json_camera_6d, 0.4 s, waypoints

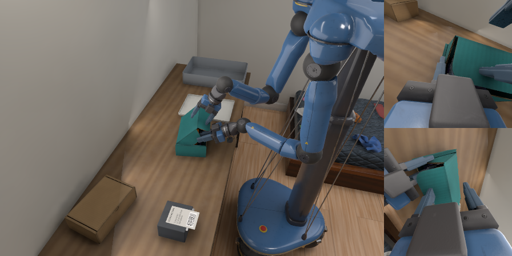R 40 -47 1349, -47 66 59, -88 -42 -24, 72. L 39 49 1356, -92 27 27, 1 -68 74, 16. Base. Camera 1004, 1 -78 -63
{"right": {"position": [0.040, -0.047, 1.349], "rotation": [-0.088, 0.628, -0.773, -0.877, -0.417, -0.238], "gripper": 0.072}, "left": {"position": [0.039, 0.049, 1.356], "rotation": [-0.383, -0.684, -0.621, 0.013, -0.676, 0.736], "gripper": 0.016}, "base": [0.000, 0.000, 0.000]}

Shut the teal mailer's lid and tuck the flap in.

{"right": {"position": [0.040, -0.047, 1.350], "rotation": [-0.089, 0.625, -0.775, -0.876, -0.419, -0.237], "gripper": 0.072}, "left": {"position": [0.050, 0.045, 1.353], "rotation": [-0.380, -0.685, -0.621, 0.017, -0.676, 0.736], "gripper": 0.016}, "base": [0.000, 0.000, 0.000]}
